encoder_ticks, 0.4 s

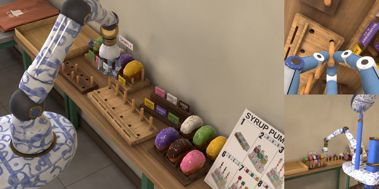R joints -5 35 25 95 -17 53 41, 509 197 109, 0 1 -100, 100 -7 0, 7, tips 0 -13 146, 10 6 146, -10 6 146. Torso joints 509. Base. Camera -319 -1092 1170, 49 62 -61, 80 -60 3
1990,2450,2335,3132,1851,2655,2509,7,0,-13,146,10,6,146,-10,6,146,509,0,0,2048

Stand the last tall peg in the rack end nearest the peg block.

1986,2466,2331,3126,1849,2654,2509,0,0,-7,144,2,1,142,-2,1,142,509,0,0,2048
